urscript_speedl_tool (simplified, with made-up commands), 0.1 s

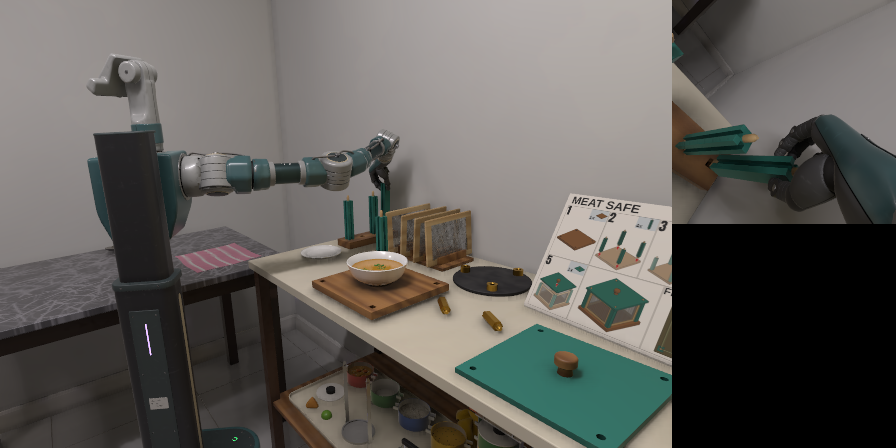R 177 270 1652, 37 90 24, -56 0 83, 21, tips 16 30 124, 23 66 125, 6 65 125, -9 40 60, -21 40 55. Base. Camera 476, -1 24 97, 100 5 0

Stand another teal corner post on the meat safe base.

speedl(in_tool([-0.007, -0.165, -0.154, 0.00, 0.00, 0.00]), a=5)
rq_move(239)
set_thumb([0.000, 0.000, 0.000])
set_index([0.000, 0.000, 0.000])
set_middle([0.000, 0.000, 0.000])
set_ring([0.001, 0.001, -0.013])
set_little([-0.005, -0.003, -0.019])
set_base([0.000, 0.000, 0.00])
